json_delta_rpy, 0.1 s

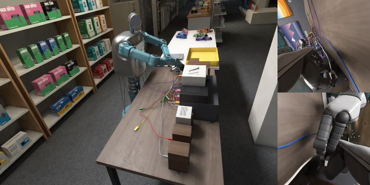R 606 56 42, 62 2 -78, -3 100 0, 1, tips 20 34 107, 18 56 108, 7 45 62. L 548 57 65, 90 -6 -43, 7 100 0, 22, tips 17 -21 106, 17 -73 107, 6 -43 74. Base. Camera 736 -1578 830, -34 78 -52, 94 33 -12

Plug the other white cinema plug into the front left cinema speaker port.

{"right": {"grip": 0.00}, "left": {"position": {"x": 7.5, "y": -0.7, "z": -4.4}, "grip": 0.19, "index": {"index_x": -0.4, "index_y": 2.7, "index_z": -0.3}}}
